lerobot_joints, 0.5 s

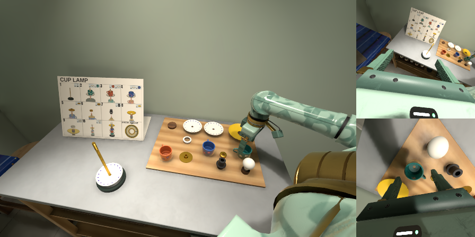R joints -38 67 36 106 102 -100 30, 294 -553 91, 0 0 -100, -6 100 0, 78. L joints 19 80 33 139 -104 85 -5, 385 278 469, 70 -48 -53, -56 -83 0, 110. Torso joints 333. Base. Head -39 40. Camera 134 -54 598, 59 -48 -64, -63 -78 0
{"right_j1.pos": -38.0, "right_j2.pos": 67.4, "right_j3.pos": 35.6, "right_j4.pos": 105.9, "right_j5.pos": 102.4, "right_j6.pos": -100.1, "right_j7.pos": 29.5, "right_grip.pos": 70, "left_j1.pos": 19.0, "left_j2.pos": 79.7, "left_j3.pos": 33.0, "left_j4.pos": 139.0, "left_j5.pos": -104.4, "left_j6.pos": 84.9, "left_j7.pos": -4.8, "left_grip.pos": 100, "t1.pos": 332.5, "forward.pos": 0.0, "left.pos": 0.0, "turn_left.pos": 0.0, "pan.pos": -39.0, "tilt.pos": 40.0}

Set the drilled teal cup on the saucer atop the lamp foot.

{"right_j1.pos": -34.1, "right_j2.pos": 67.0, "right_j3.pos": 27.1, "right_j4.pos": 101.8, "right_j5.pos": 97.4, "right_j6.pos": -93.3, "right_j7.pos": 25.6, "right_grip.pos": 70, "left_j1.pos": 19.0, "left_j2.pos": 79.7, "left_j3.pos": 33.0, "left_j4.pos": 139.0, "left_j5.pos": -104.4, "left_j6.pos": 84.9, "left_j7.pos": -4.8, "left_grip.pos": 100, "t1.pos": 332.5, "forward.pos": 0.0, "left.pos": 0.1, "turn_left.pos": 0.0, "pan.pos": -39.0, "tilt.pos": 40.0}
